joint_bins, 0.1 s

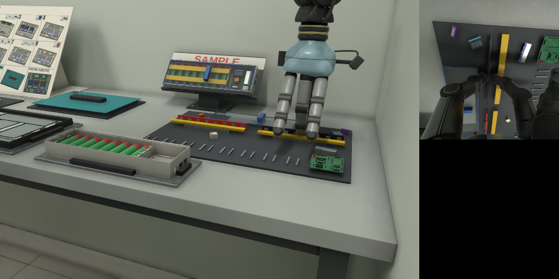R joints -20 68 -33 51 29 71 127, 943 84 37, -5 -6 -100, -69 -72 8, 5, tips 0 -16 175, 30 124 157, 0 13 178, -30 124 157. Torso joints 449. Base. Camera 467 -522 269, 37 86 -34, 92 -39 2

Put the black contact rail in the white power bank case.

128 128 128 128 128 128 128 1 128 131 129 128 128 128 128 125 128 128 128 128 128 128 128 128
